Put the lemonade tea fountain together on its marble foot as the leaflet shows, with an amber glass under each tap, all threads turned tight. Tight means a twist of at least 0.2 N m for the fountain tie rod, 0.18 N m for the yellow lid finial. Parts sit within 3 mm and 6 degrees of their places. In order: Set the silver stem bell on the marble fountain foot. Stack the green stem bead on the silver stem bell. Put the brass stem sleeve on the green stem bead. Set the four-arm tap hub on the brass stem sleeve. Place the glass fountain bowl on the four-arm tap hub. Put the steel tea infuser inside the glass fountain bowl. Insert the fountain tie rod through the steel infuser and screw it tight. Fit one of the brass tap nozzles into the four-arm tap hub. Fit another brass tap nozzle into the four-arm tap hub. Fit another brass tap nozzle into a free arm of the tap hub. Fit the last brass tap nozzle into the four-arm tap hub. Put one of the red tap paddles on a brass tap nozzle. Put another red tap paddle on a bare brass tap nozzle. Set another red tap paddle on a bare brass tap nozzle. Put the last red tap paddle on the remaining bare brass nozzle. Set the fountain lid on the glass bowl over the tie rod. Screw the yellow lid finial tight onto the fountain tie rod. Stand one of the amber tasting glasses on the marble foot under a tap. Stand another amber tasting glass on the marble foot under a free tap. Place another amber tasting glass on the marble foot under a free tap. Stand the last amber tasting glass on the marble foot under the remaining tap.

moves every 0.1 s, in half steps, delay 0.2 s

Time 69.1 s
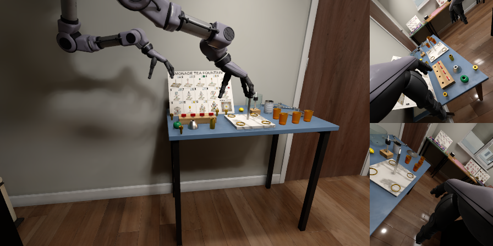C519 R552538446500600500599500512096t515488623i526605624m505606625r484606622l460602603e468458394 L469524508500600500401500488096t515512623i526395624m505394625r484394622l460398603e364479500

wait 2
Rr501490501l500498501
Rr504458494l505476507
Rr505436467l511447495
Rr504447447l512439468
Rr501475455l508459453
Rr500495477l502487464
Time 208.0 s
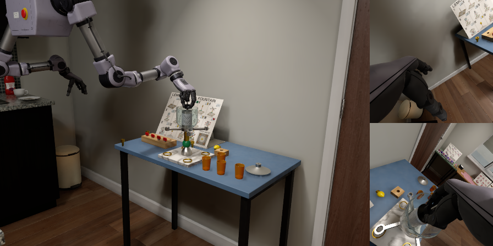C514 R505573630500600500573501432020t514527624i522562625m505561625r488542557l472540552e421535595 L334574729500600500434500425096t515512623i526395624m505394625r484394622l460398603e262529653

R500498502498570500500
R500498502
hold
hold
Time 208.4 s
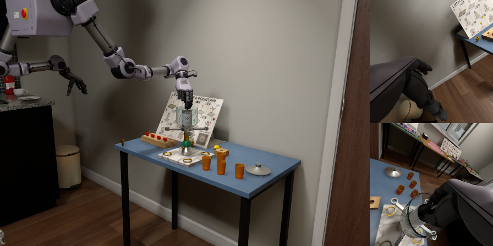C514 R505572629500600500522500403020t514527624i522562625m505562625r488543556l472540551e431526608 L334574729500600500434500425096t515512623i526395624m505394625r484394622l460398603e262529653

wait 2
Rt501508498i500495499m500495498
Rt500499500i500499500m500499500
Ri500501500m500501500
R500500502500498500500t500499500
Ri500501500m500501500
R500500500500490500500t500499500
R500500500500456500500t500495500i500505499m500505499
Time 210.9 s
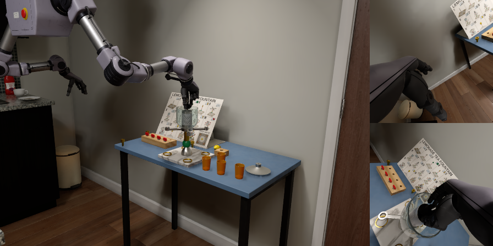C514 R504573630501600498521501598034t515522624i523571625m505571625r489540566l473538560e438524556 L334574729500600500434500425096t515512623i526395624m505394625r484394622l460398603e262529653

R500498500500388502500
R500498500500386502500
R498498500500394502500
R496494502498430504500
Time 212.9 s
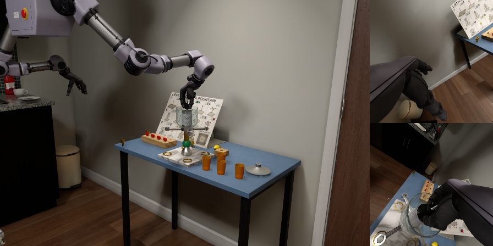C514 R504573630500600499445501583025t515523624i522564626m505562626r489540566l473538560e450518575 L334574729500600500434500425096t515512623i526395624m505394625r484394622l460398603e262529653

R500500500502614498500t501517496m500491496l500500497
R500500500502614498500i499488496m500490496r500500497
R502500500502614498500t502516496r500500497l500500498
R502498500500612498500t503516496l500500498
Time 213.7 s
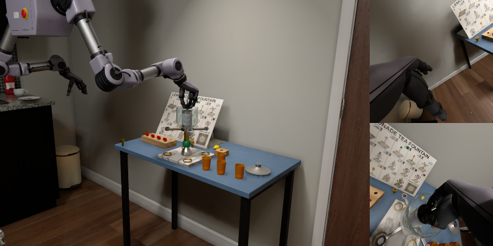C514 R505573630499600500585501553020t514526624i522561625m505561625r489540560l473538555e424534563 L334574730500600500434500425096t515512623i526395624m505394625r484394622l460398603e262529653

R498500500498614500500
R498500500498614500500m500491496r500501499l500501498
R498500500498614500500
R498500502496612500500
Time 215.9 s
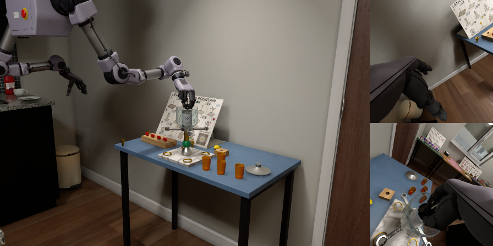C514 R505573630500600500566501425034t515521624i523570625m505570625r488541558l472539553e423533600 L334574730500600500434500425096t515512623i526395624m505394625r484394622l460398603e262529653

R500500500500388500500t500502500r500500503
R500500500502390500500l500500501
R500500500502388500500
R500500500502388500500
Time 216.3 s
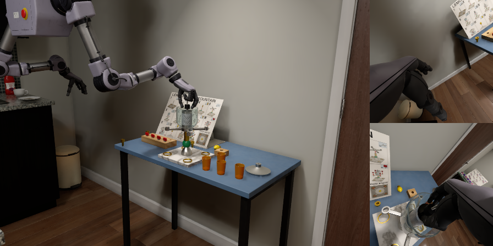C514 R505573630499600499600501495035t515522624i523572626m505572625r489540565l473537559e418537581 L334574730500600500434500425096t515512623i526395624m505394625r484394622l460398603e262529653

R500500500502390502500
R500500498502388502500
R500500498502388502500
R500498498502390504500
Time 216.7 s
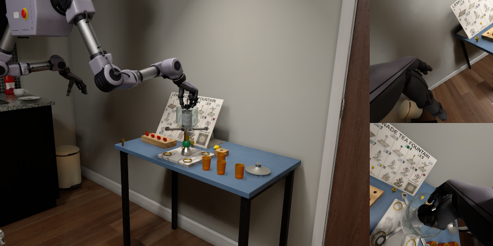C514 R504573630500600498573501569034t515523624i523572626m505572625r489540566l473537559e426532560 L334574730500600500434500425096t515512623i526395624m505394625r484394622l460398603e262529653

R500498498502388504500
R502498498502390504500
R500498500502386504500
R500498500500386504500
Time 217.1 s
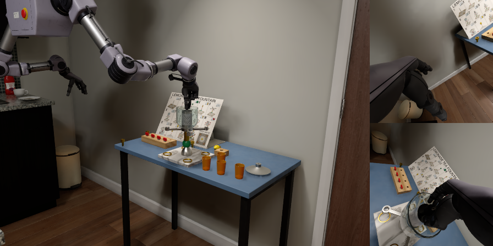C514 R504573630501600499492501600034t515523624i523572626m505572625r489540566l473537559e444521562 L334574729500600500434500425096t515512623i526395624m505394625r484394622l460398603e262529653

R500498500500388502500
R498498500500394502500
R498496500498434504500
R496496500496472504500
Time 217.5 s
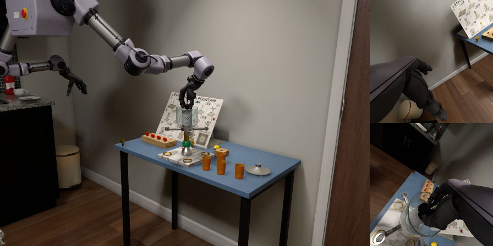C514 R505573630501600500429501570034t515523624i523572626m505572625r489540566l473537559e452516581 L334574729500600500434500425096t515512623i526395624m505394625r484394622l460398603e262529653

hold
hold
R500500500500502500500t500501500i500497500m500499501
Rt500505500i499493500m500496501
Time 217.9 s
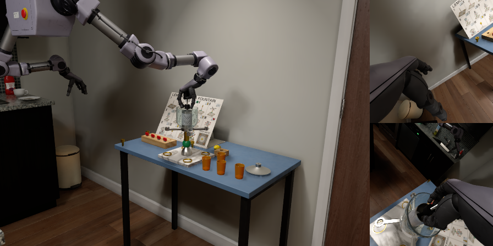C514 R504573630500600500411500546034t515523624i523572626m505572625r489540566l473537559e455512593 L334574729500600500434500425096t515512623i526395624m505394625r484394622l460398603e262529653

R500500498500502500500
R500498500500502500500t500505500i499493500m500494500
R500500500500502500500t500499500i499493500m500494500
R500500500500510500500i499493500m500494500
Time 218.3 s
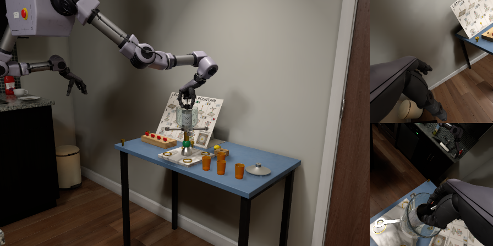C514 R504573630500600500412500547028t515525625i522566626m505569626r489540566l473537559e455512592 L334574729500600500434500425096t515512623i526395624m505394625r484394622l460398603e262529653

R500500500500544500500i500498499m500494500
R502502500500582500500m500494500
R502502498500602500500m500494500
R502500500500610500500t501508499i499492499m500496498
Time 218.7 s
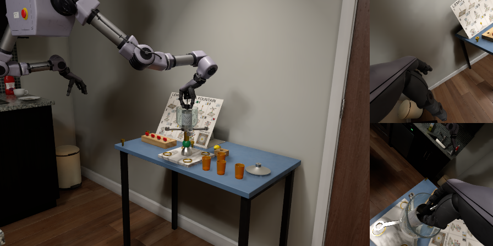C514 R504573630500600500419500558024t515524625i522562627m505562626r489540566l473537559e454514587 L334574730500600500434500425096t515512623i526395624m505394625r484394622l460398603e262529653

R500500500502614500500t501515497i499488498m500493496r500500497l500500498
R500500498502612498500t502521494i499486496m500491494
R500500498502612498500r500500497l500500497
R502500500502612498500r500500497
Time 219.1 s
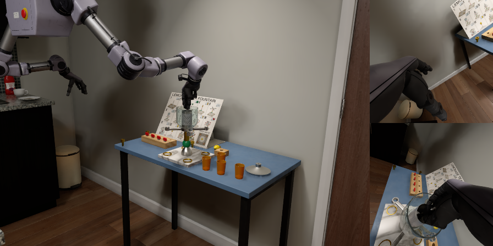C514 R504573630499600498481501598021t515525625i522561626m505561626r489540565l473537559e445521563 L334574730500600500434500425096t515512623i526395624m505394625r484394622l460398603e262529653

R502500500500612498500t503518495r500500497l500500498
R500500500500614498500l500500498
R500500500500614498500m500491496r500501497l500500498
R500500498500612498500
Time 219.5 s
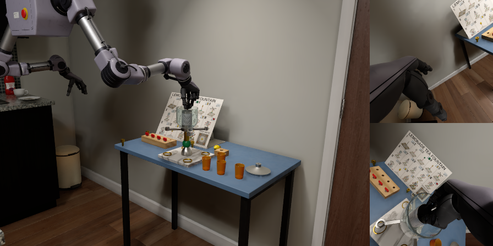C514 R505573630499600499557501582020t514527624i522561626m505561625r489540561l473537556e431529557 L334574729500600500434500425096t515512623i526395624m505394625r484394622l460398603e262529653

R500500498498612498500t504518495r500501497l500501498
R500500500498614500500
R498500500498614500500
R498498500496612500500i499486495r500501499l500501498
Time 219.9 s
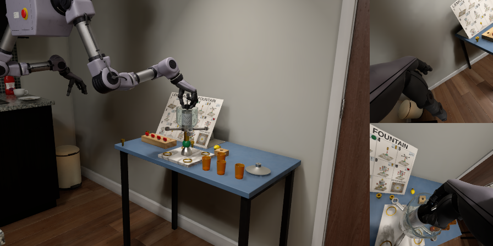C514 R505573630499600501599501516020t514527624i522561626m505561625r488541558l473538554e419537573 L334574730500600500434500425096t515512623i526395624m505394625r484394622l460398603e262529653

R498500500496614500500
R498500502498614500500
R498498502498614500500
R498498502498606500500
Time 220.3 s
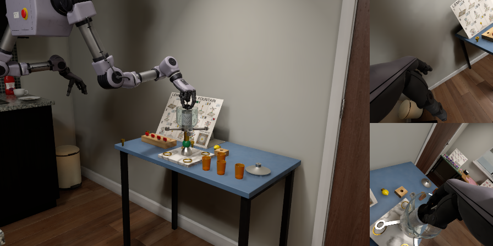C514 R505573630499600501580501440020t514527624i522561626m505561625r488542556l473539551e421535595 L334574729500600500434500425096t515512623i526395624m505394625r484394622l460398603e262529653

R498498502498568500500
hold
hold
hold
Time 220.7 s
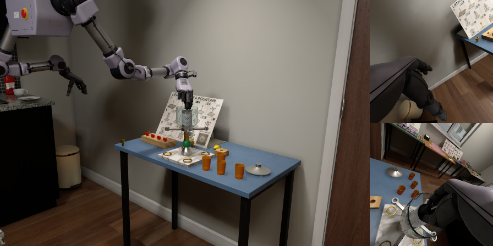C514 R505573629501600500524500403020t514527624i522561626m505561625r488542556l472539551e431526608 L334574729500600500434500425096t515512623i526395624m505394625r484394622l460398603e262529653

Rt503514497i499489497m500494498r500501500l500501500
Rt501505499i500496499m500498499
R498498504500498502500t500499500i500501500m500501500r500499500l500499500
Rr500499500l500499500
R500500502500498500500t500499500
R500500500500492500500t500499500i500500499m500500499
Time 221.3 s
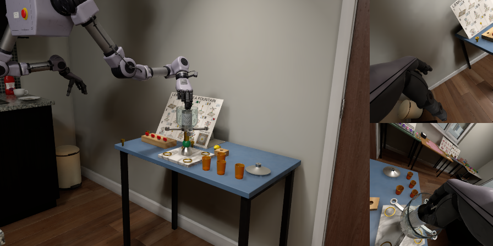C514 R505573629500600500522500403022t514526624i522563627m505562626r488543556l472540551e431526609 L334574729500600500434500425096t515512623i526395624m505394625r484394622l460398603e262529653

R500500502500456500500t500497500i500502499m500502499
R500500502500418500500t500494500i501507499m500508499r500499503l500500502
R498502500500396500500i501510499m500509499r500499505l500499505
R500500500500390500500t501498500i501507500r500498506
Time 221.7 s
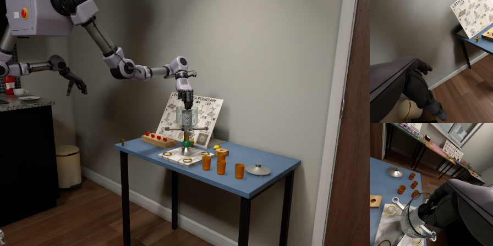C514 R505573630500600500534500406025t514525624i522564626m505565626r488542556l473539551e429528607 L334574730500600500434500425096t515512623i526395624m505394625r484394622l460398603e262529653

R502500500500388500500t501501500i500502500m500502500r500499506l500499505
R500500500502388500500t501502500r500500505l500500504
R500500500502390500500l500500503
R500498500502390500500t500501500
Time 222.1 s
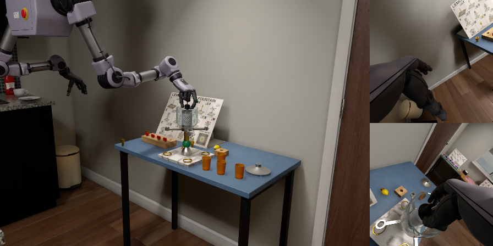C514 R505573630499600499590501457038t515520624i523573625m505573625r489540562l473538556e419536591 L334574730500600500434500425096t515512623i526395624m505394625r484394622l460398603e262529653

R500500500502388500500
R500500500502388500500
R500500500502388500500
R500498498504390502500
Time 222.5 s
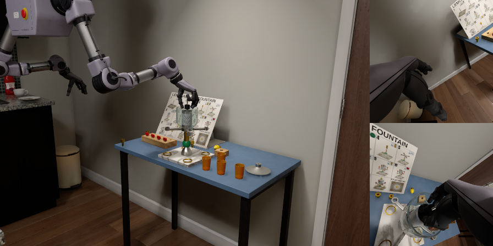C514 R505573630500600499594501534035t515522624i523572625m505572625r489540566l473538559e420536570 L334574729500600500434500425096t515512623i526395624m505394625r484394622l460398603e262529653

R500498498502388504500
R502498498502390502500
R500498500502388502500
R500498498502388504500
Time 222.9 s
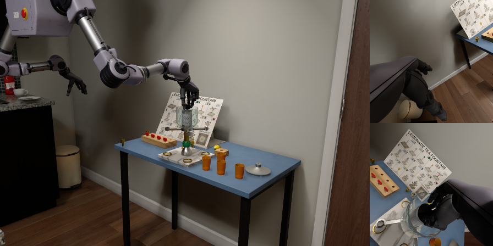C514 R504573630500600498531502595035t515522624i523572625m505572625r489540566l473538559e438524556 L334574729500600500434500425096t515512623i526395624m505394625r484394622l460398603e262529653

R500496500502388504500
R502496500500390502500
R500500498500388502500
R498498500498394504500
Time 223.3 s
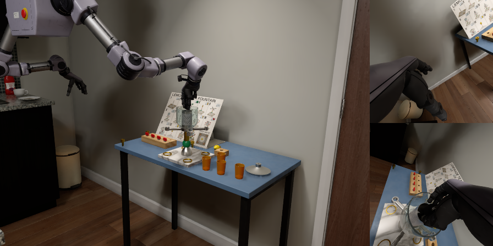C514 R504573630501600500463501593035t515522624i523572625m505572625r489540566l473538559e447520568 L334574729500600500434500425096t515512623i526395624m505394625r484394622l460398603e262529653

R496496502498432504500
R496496502498474502500
hold
R500498498
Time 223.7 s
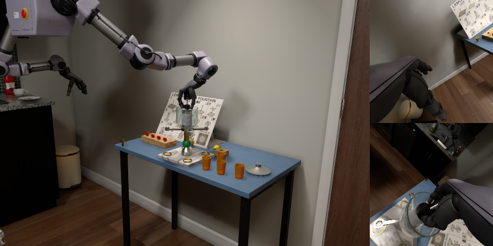C514 R504573631500600501412500548035t515522624i523572625m505572625r489540566l473538559e455512592 L334574730500600500434500425096t515512623i526395624m505394625r484394622l460398603e262529653

hold
hold
hold
hold
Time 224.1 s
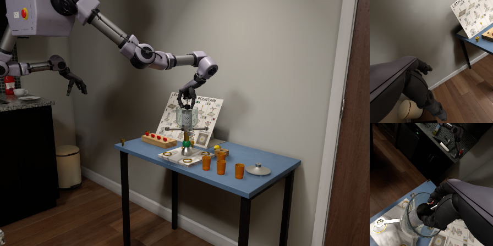C514 R504573630500600500411500546035t515522624i523572625m505572625r489540566l473538559e455512592 L334574729500600500434500425096t515512623i526395624m505394625r484394622l460398603e262529653

hold
Rt500503500i500496500m500497500
R500498500500502502500t500505500i500495500m500496500
Ri500495500m500496500
R502500500500502500500t500504500i500495500m500496500
Rt500499500i500495500m500496500
R500500500500510500500i500495500m500496500
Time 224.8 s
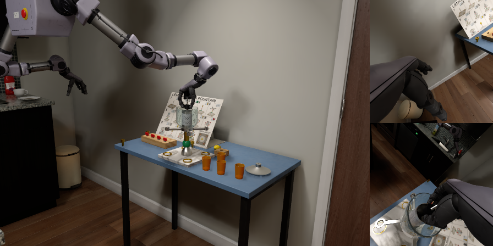C514 R504573630499600500412500547027t515526624i522567625m505568625r489540566l473538559e455512592 L334574729500600500434500425096t515512623i526395624m505394625r484394622l460398603e262529653

R500500500500544500500i500499500m500496500
R500502500500582498500m500496501
R500502498500606500500m500496500
R500500500502612500500t500506499i500495499m500498499
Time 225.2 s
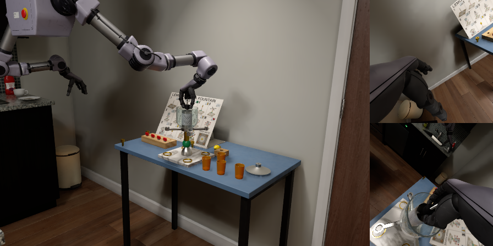C514 R504573630500600499424500565024t515525624i522564626m505563625r489540566l473538559e454514588 L334574730500600500434500425096t515512623i526395624m505394625r484394622l460398603e262529653

R500500500502614500500t501518495i499490497m500493496r500500498l500500498
R500500500502616500500t503528491i499484495m500488494r500500497
R500500500502612498500t504529489i499483494m500486493l500500497
R500500502502612498500t505529489i499483494r500500497
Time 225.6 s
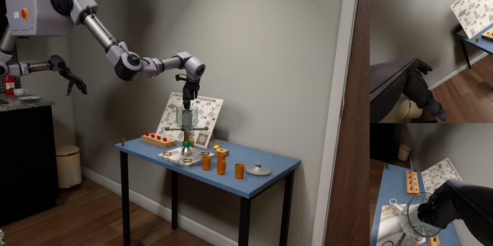C514 R504573630499600499493501600020t514528624i522563625m505562625r489540565l473538558e445521563 L334574729500600500434500425096t515512623i526395624m505394625r484394622l460398603e262529653

R500498502500616498500i499483494m500486494r500500497l500500498
R500498502500616498500l500500498
R502500502500614498500r500500497l500500498
R502500502500612498500
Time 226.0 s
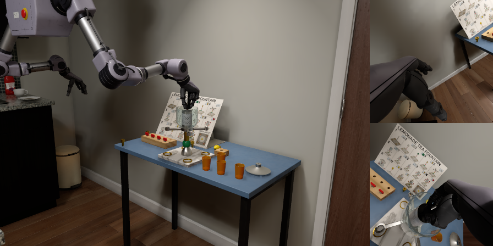C514 R505573630499600499568501574019t514529624i522563625m505562625r489540561l473538556e431529557 L334574729500600500434500425096t515512623i526395624m505394625r484394622l460398603e262529653

R502500502498614498500r500501497l500501498
R502498500498614498500
R500498500498614498500
R500500502496614500500t505530489m500487494r500501499l500501498
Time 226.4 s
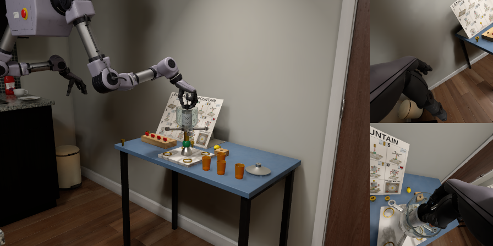C514 R505573630499600501600501502019t514528624i522562625m505561625r488541558l473538553e419537574 L334574729500600500434500425096t515512623i526395624m505394625r484394622l460398603e262529653

R502500502496612500500
R502498500498610500500
R500498500498588500500
R500498500498566500500
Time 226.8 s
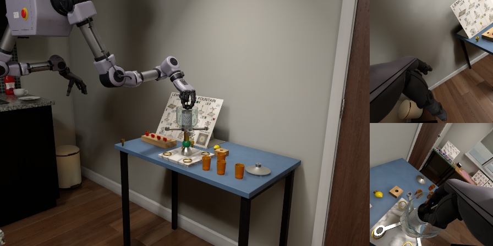C514 R505573630499600501571501429019t514528624i522562625m505561625r488542557l472539551e421535596 L334574729500600500434500425096t515512623i526395624m505394625r484394622l460398603e262529653

R502498500498552500500
R502498500498546500500
R502498500498530500500
hold
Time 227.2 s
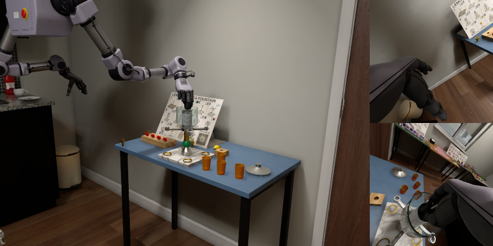C514 R505573630500600500531500405019t514528624i522562625m505561625r488542557l472539551e429528607 L334574729500600500434500425096t515512623i526395624m505394625r484394622l460398603e262529653

hold
Rt504523493i499487496m500490496r500501499l500501500
Rt501508498i500495499m500497499r500501500
Rt500499500i500501500m500501500r500499500l500499500
R500498500500498500500r500499501l500499500
Ri500501500m500501500
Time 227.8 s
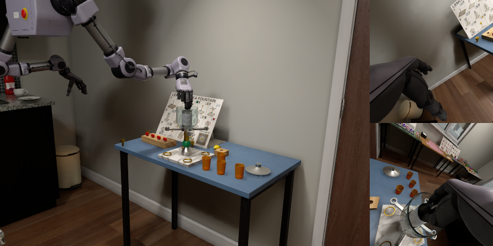C514 R505573629500600500522500402020t514527624i522563626m505562625r488543556l472540551e431526609 L334574730500600500434500425096t515512623i526395624m505394625r484394622l460398603e262529653

R500500502500498500500t500500499i500501500
R500500502500494500500t500498500i500503500m500503500
R500500500500486500500t501494500i501508500m500508500r500499502l500499502
R500502500500456500500t501495500i501507499m500510499r500499505l500499504
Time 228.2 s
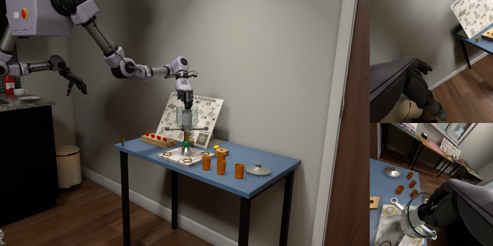C514 R505573630500600500524500403024t514526624i522565626m505564625r488542557l472539551e431526609 L334574730500600500434500425096t515512623i526395624m505394625r484394622l460398603e262529653

R500502500500422500500t501498501i500504500m500506500r500498506l500499505
R498502500500400500500t500501500i500501500m500502500r500499506l500499505
R500500500500392500500r500500504l500499505
R500500500500388500500t500501500m500499500r500500503
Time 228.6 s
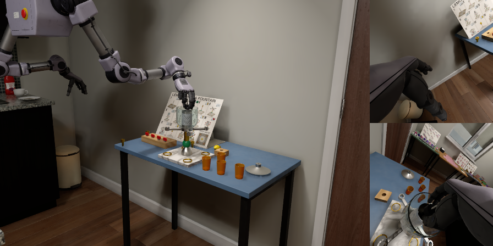C514 R505573630500600500559500419036t515521624i523572625m505573625r489540562l473538555e426530604 L334574730500600500434500425096t515512623i526395624m505394625r484394622l460398603e262529653

R500500500502386500500l500500502
R500500500502386500500
R500498500502388500500
R500498502502386500500
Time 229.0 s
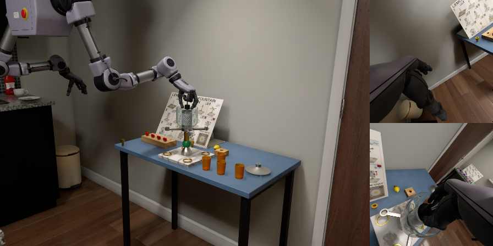C514 R505573630499600499599501486034t515522624i523572626m505572625r489540566l473537559e418537585 L334574729500600500434500425096t515512623i526395624m505394625r484394622l460398603e262529653

R500498500502386500500
R500500500504388502500
R498500500504388502500
R500498500502390502500
